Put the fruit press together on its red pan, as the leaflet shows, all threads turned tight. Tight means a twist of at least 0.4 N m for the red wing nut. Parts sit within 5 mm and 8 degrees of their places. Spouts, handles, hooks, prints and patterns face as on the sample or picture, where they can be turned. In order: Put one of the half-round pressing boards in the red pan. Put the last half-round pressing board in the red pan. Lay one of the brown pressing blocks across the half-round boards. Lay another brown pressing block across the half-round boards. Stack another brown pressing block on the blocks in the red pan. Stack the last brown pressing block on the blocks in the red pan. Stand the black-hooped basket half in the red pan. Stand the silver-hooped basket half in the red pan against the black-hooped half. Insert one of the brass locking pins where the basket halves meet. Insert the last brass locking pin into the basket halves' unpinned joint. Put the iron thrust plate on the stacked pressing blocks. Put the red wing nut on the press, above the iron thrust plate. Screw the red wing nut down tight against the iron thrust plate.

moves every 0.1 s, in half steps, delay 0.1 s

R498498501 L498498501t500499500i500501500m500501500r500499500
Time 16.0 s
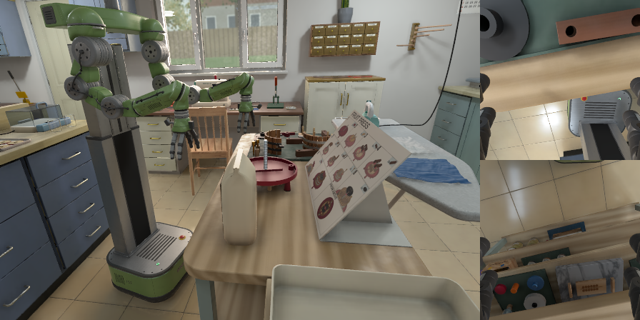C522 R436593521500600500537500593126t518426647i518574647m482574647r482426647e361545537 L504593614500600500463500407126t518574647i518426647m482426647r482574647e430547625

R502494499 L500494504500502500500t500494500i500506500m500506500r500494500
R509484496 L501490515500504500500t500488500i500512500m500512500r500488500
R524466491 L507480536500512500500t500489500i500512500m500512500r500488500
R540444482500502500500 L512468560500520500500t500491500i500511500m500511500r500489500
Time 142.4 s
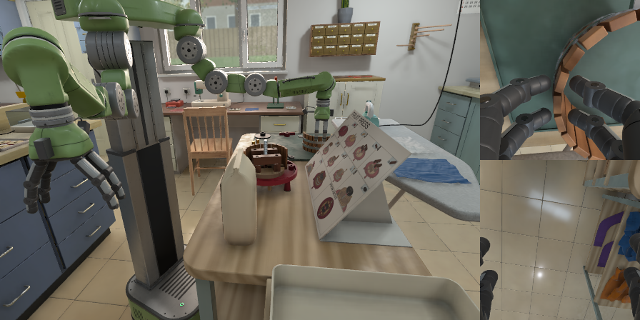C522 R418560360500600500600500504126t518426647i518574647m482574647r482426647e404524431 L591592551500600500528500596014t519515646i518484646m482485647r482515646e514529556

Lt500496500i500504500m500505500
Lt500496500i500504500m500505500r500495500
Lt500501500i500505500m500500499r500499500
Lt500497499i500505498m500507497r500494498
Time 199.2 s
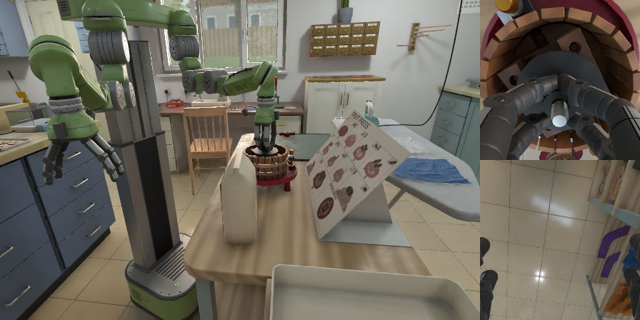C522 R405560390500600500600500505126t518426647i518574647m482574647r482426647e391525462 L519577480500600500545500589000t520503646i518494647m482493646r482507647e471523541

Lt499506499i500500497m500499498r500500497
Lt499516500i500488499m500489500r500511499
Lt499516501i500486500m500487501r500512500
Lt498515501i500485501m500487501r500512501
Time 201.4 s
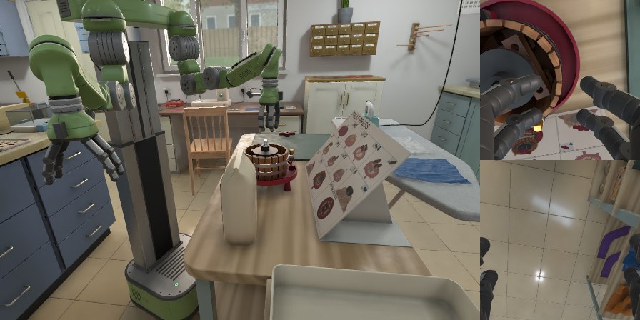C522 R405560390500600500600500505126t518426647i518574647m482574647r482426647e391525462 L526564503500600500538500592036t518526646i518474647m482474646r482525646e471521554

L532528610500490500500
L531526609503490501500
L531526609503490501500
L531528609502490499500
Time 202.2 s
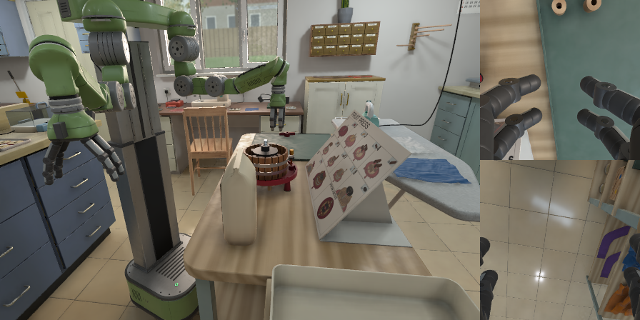C522 R405560390500600500600500505126t518426647i518574647m482574647r482426647e391525461 L539576546500600499526501597036t518526646i518474647m482474646r482526646e470531575

L533526608502490499500
L531526609502490499500
L531526609502490499500
L530528607502490499500
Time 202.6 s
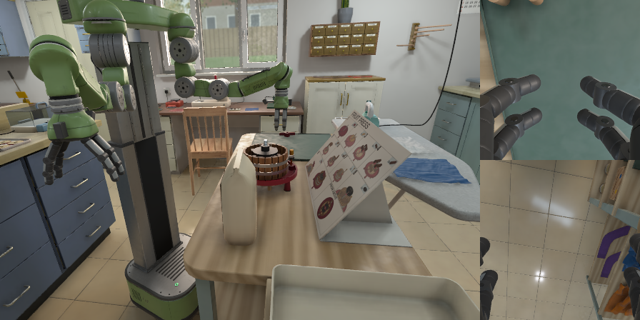C522 R405560390500600500600500505126t518426647i518574647m482574647r482426647e391525461 L546582569500600500519500598036t518526646i518474647m482474646r482526646e473536583

L532526606500492500500
L530526607500492500500
L531526609502490499500
L532528606501490497500
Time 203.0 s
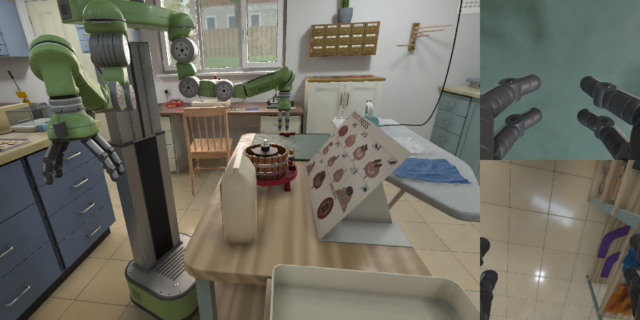C522 R405560390500600500600500505126t518426647i518574647m482574647r482426647e391525461 L553587591499600499513501599036t518526646i518474647m482474646r482526646e478538591

L531526604501490497500
L529524601502492499500
L527522593502492499500
L523520581501492497500
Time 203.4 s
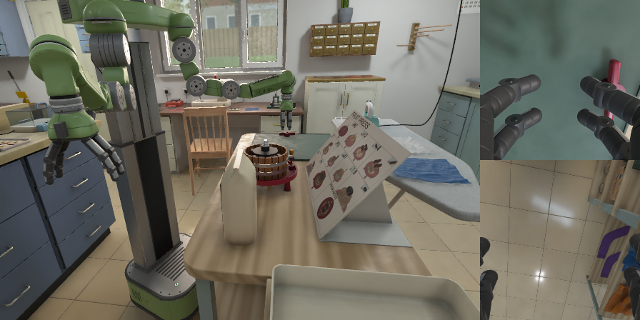C522 R405560390500600500600500505126t518426647i518574647m482574647r482426647e391525461 L560593612499600500506501600036t518526646i518474647m482474646r482526646e485538600

L517516564501494497500
L513510548502496499500
L509506529
L503502514
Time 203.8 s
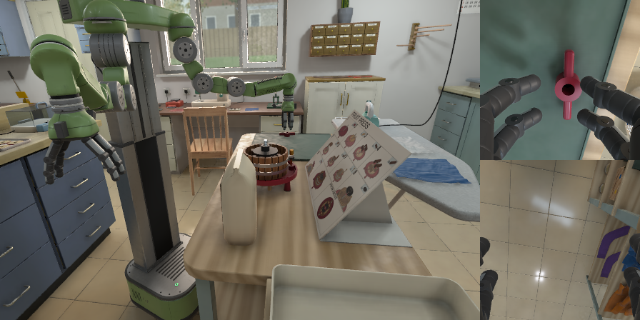C522 R406560391500600500600500505126t518426647i518574647m482574647r482426647e391525461 L564597626499600499502501600036t518526646i518474647m482474646r482526646e490536607

L500500504
hold
hold
hold
hold
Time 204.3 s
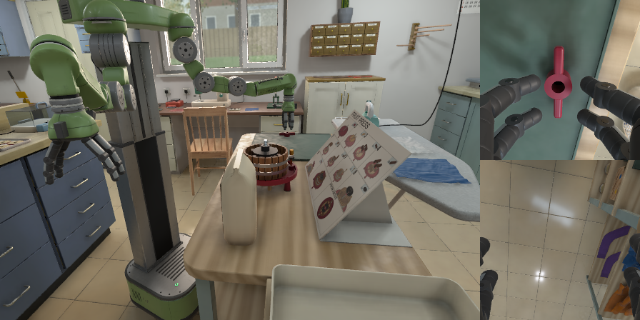C522 R405560390500600500600500505126t518426647i518574647m482574647r482426647e391525461 L565598628499600500502500600036t518526646i518474647m482474646r482526646e491535608

hold
L498498497
hold
hold
hold
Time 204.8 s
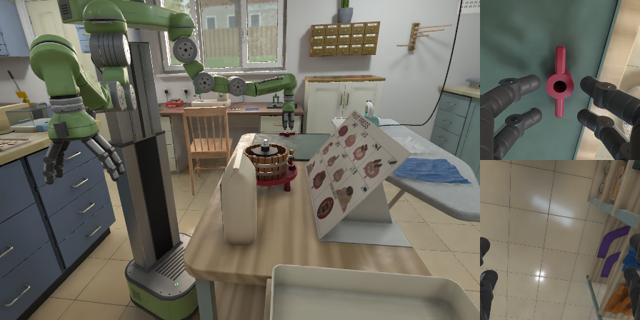C522 R405560390500600500600500505126t518426647i518574647m482574647r482426647e391525461 L565597628499600500502500600036t518526646i518474647m482474646r482526646e491535607

L497512499
L495526498500498500500
L495538498
L497542499
L498534501
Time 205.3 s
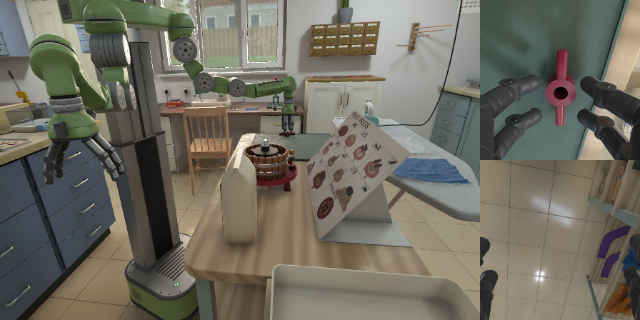C522 R405560390500600500600500505126t518426647i518574647m482574647r482426647e391525461 L565602627499600500501500600036t518526646i518474647m482474646r482526646e490537607

L498520501
L498506501
hold
L497498499
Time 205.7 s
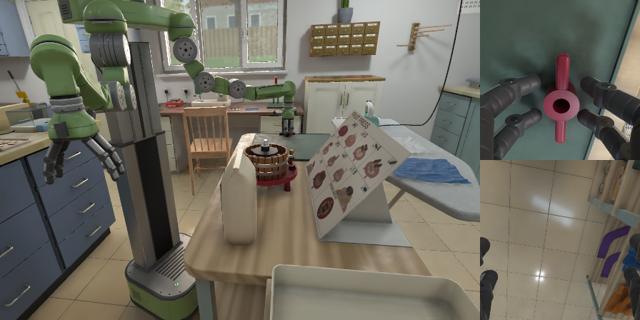C522 R406560391500600500600500505126t518426647i518574647m482574647r482426647e391525461 L565608627499600500501500600036t518526646i518474647m482474646r482526646e491538607

hold
hold
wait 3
L497498504
Lt500498500i500503500m500502500r500498500
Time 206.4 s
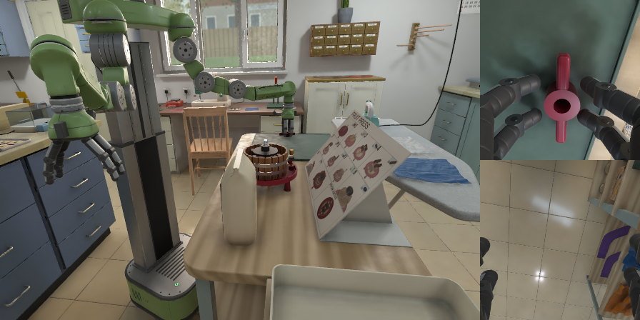C522 R405560390500600500600500505126t518426647i518574647m482574647r482426647e391525461 L565607627499600500501500600036t518526646i518474647m482474646r482526646e491539607

L497500504t500495500i500505500m500505500r500496500
Li500505500r500496500
Lt500495500i500505500m500505500r500496500
Lt500496500i500505500m500505500r500496500
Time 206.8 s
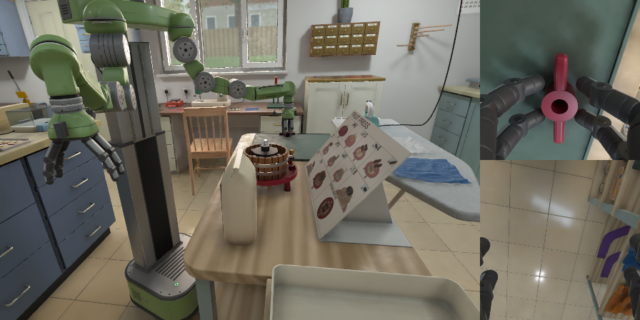C522 R405560391500600500600500505126t518426647i518574647m482574647r482426647e391525461 L565608628499600500501500600027t518522646i518478647m482478646r482523646e491539607

Lt500496500i500505500m500505500r500496500
Lt500496500i500505500m500505500r500496500
Lt500496500i500505500m500505500r500496500
Lt500496500i500505500m500505500r500496500
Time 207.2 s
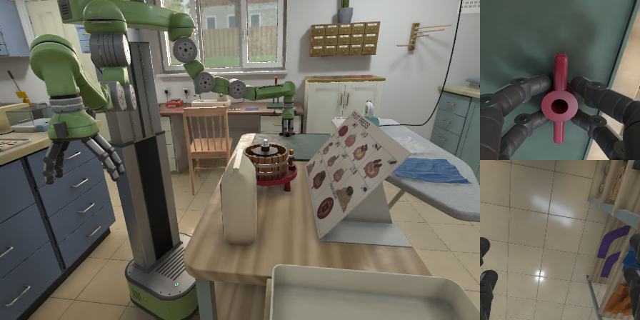C522 R405560390500600500600500505126t518426647i518574647m482574647r482426647e391525461 L565608628499600500501500600017t518517646i518484647m482484647r482518646e491539607

L498498501t500496500i500505500m500505500r500496500
Lt500495500i500506500m500499500r500496500
Lt500495500i500506500r500495500
Lt500494500i500504500r500495500
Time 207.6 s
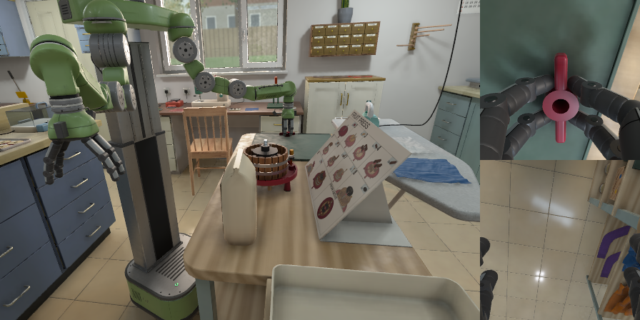C522 R405560390500600500600500505126t518426647i518574647m482574647r482426647e391525461 L565608628499600500501500600009t518513647i518488648m482485647r482515647e491538607

Lt500498500i500502499r500494500
Lt500499499r500493499
Lr500493499
Lr500492499
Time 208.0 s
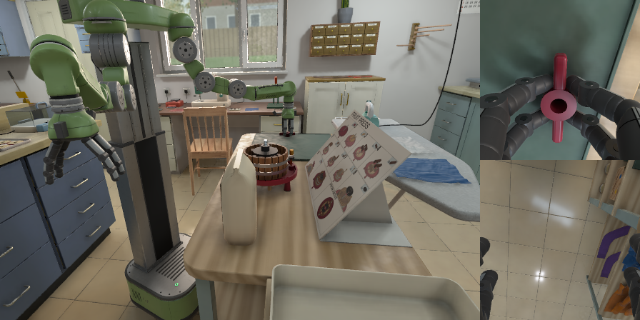C522 R405560390500600500600500505126t518426647i518574647m482574647r482426647e391525461 L565607628499600500501500600009t518512647i518486648m482483647r482512648e491538607

hold
Lt500487495i500520491m500518493r500481491
Lt500476487i500537478m500535481r500466478
Lt500469480i500547465m500545469r500456465
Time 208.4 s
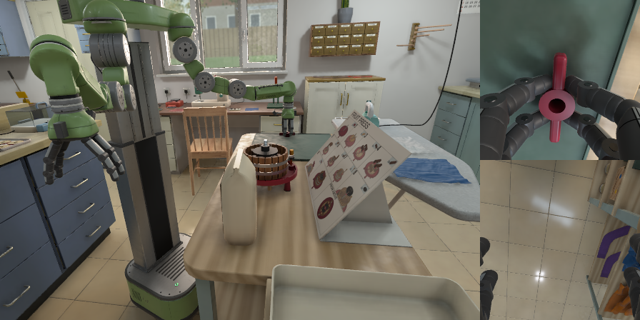C522 R405560390500600500600500505126t518426647i518574647m482574647r482426647e391525461 L565608628499600500501500600006t519509646i518487648m482486646r482509647e491539607

Lm500542471
Lm500541472r500458467
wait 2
L497488499
L497476495
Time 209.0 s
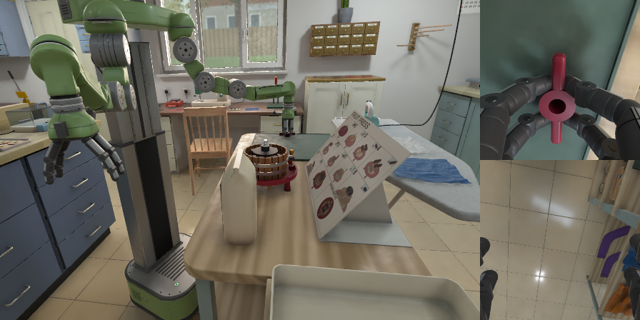C522 R405560391500600500600500505126t518426647i518574647m482574647r482426647e391525461 L565608628499600500501500600004t519508645i518488647m482487646r482508646e491539607

L493456479499502498500e489502488
L485440460e481504479
L477434435500506500500
L472438413500508500500
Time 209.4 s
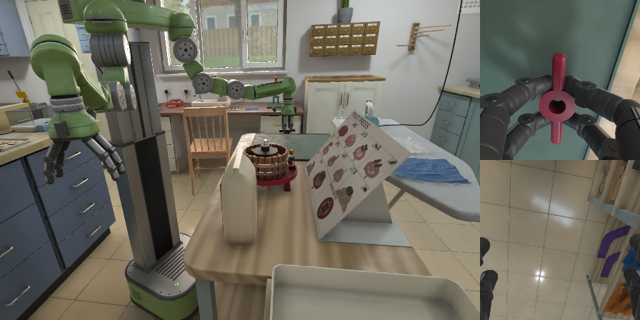C522 R406560391500600499600500505126t518426647i518574647m482574647r482426647e391525461 L563600624500600500502500600004t519508645i518488647m482487646r482508646e488539605

L466450400500510500500
L464456396499510503500
L465462393499510503500
L465468393498510501500
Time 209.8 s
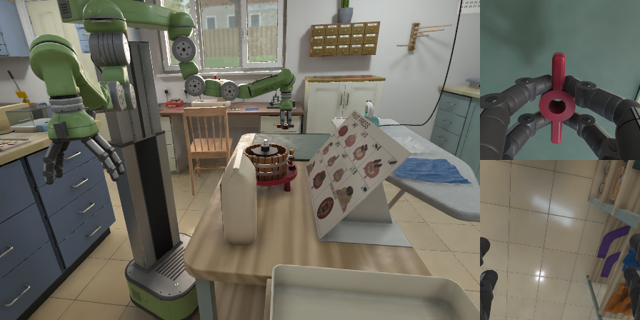C522 R405560390500600500600500505126t518426647i518574647m482574647r482426647e391525461 L557589605500600501508499600004t519508645i518488647m482487646r482508646e481539596

L465472393498510501500
L465472393499510503500
L463470390499510503500
L464472392498510501500
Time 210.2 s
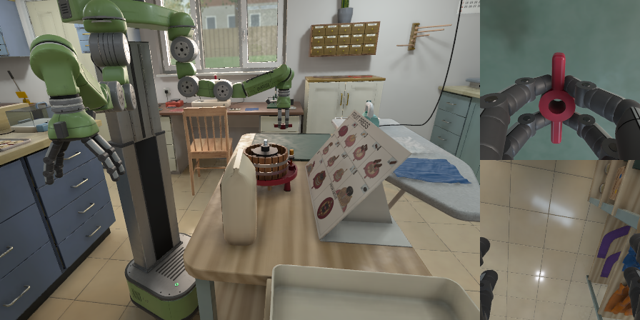C522 R405560390500600500600500505126t518426647i518574647m482574647r482426647e391525461 L551583583500600501515499599004t519508645i518488647m482487646r482508646e475537588

L464472392498510501500
L464472392498510501500
L465472393498510501500e494484460
L465470393498510501500e500484459
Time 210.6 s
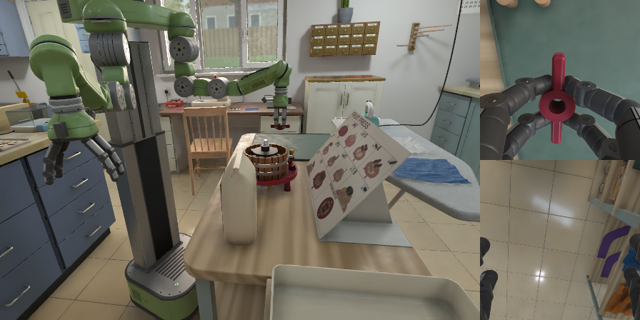C522 R405560390500600500600500505126t518426647i518574647m482574647r482426647e391525461 L544578560500600501522499598004t519508645i518488647m482487646r482508646e471534580

L465470393498510501500
L465470393498510501500
L465472396498510501500
L465470396498510501500
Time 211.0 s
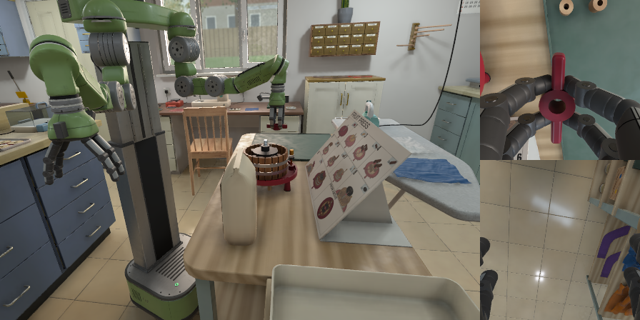C522 R405560390500600500600500505126t518426647i518574647m482574647r482426647e391525461 L537572538500600501529499596004t519508645i518488647m482487646r482508646e470530571

L465470396498510501500
L466470395498510501500r500459468
L467472397498510501500
L465474398500508500500
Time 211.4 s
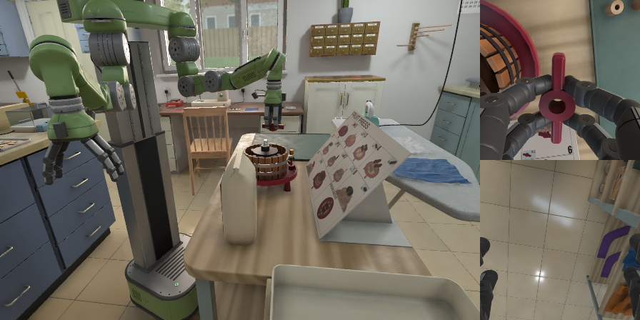C522 R405560390500600500600500505126t518426647i518574647m482574647r482426647e391525461 L529566513499600501536500593004t519508645i518488647m482487646r482508646e471521558

L466476400498508501500
L468478406497508499500e505476440
L472484417497508499500e504484445
Re501498497 L475492427497508499500e504488450
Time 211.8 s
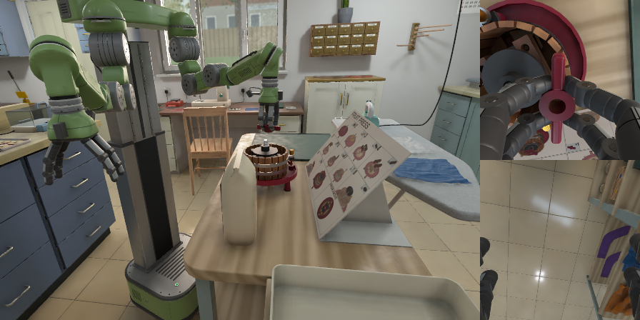C522 R405561390500600500600500505126t518426647i518574647m482574647r482426647e391525461 L523562494499600501541500591004t519508645i518488647m482487646r482508646e472517548

L481502446
L487510464498504501500
L494510485
L497506495
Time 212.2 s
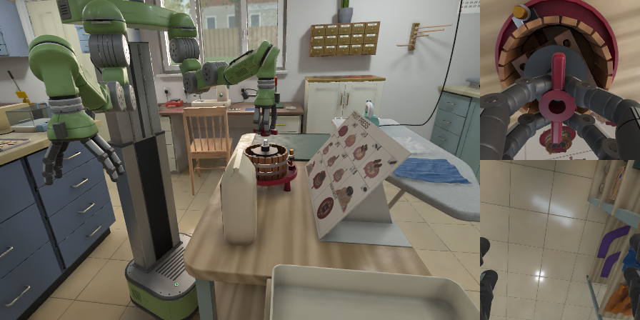C522 R405560390500600500600500505126t518426647i518574647m482574647r482426647e391525462 L519563481499600501545500589004t519508645i518488647m482487646r482508646e472515540

L499504503499500498500
L497500504
hold
hold
